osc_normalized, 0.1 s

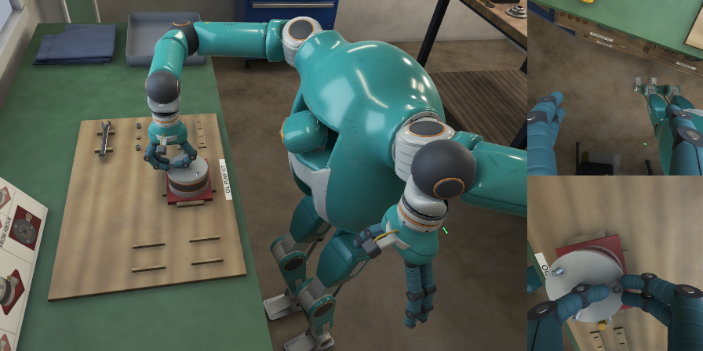R 433 -152 90, 0 1 -100, 91 -41 0, 13, tips 0 -16 130, 12 14 130, -12 14 131. L 233 399 265, 1 0 -100, 0 -100 0, 126, tips 0 75 145, 12 -74 147, -12 -74 147. Base. Camera 602 619 822, -36 -62 -69, -90 43 7

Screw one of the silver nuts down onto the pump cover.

[0.000, -0.005, 0.000, -0.001, 0.003, 0.320, 0.79, 0.000, 0.000, 0.000, 0.000, 0.000, 0.000, 0.000, 0.000, 0.000, 0.000, 0.000, 0.000, 0.000, 0.000, 0.000, -1.00, 0.000, 0.000, 0.000, 0.000, 0.000, 0.000, 0.000, 0.000, 0.000, 0.000, 0.000, 0.000]
